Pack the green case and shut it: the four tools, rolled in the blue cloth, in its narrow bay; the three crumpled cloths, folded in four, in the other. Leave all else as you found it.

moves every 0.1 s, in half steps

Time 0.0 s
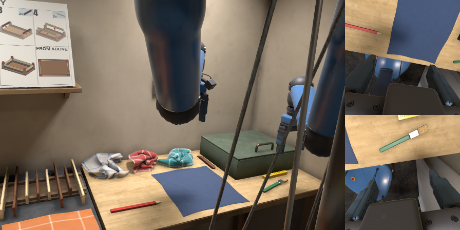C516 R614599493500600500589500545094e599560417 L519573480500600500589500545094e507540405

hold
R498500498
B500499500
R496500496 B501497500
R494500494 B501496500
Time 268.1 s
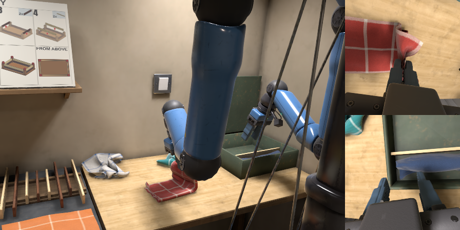C516 R586602530472593524582510556052e622578445 L517623495522597513582474551006e523577410

L467506480510500487500
L467512480508500486500
L467518480507500488500
L469520481507500488490
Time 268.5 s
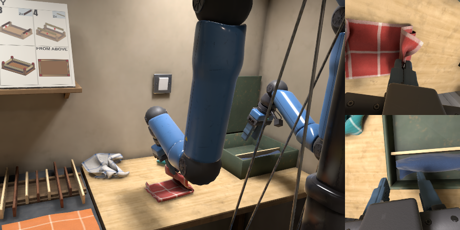C516 R586602530472593524582510556052e622578445 L509625490533593519579462549006e522577406

L471520482507500488500
L470522484506500490500
L473526483506500490500
L474528483506500490500
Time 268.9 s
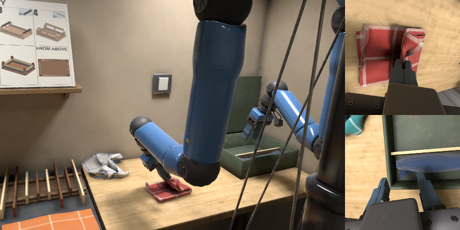C516 R586602530472593524582510556052e622578445 L503631486541588524575452546005e522578405

L475530486506500491500
L480526490504500495500
L488520493501500496500
L495510496
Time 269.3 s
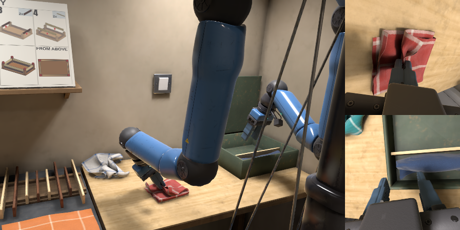C516 R586602530472593524582510556052e622578445 L498636484546585527572447545005e520577405

hold
hold
L496500499496500511511
L491500496490500520525
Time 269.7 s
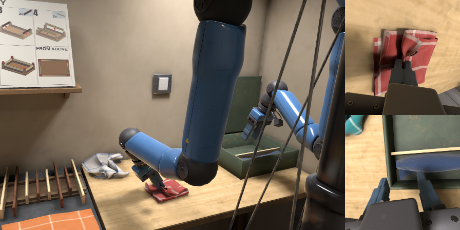C516 R586602530472593524582510556052e622578445 L498637484543587525574450545005e521577405

L490500494486500525500
L488500491483500526531
L488500491483500526500
L488498493484500528510
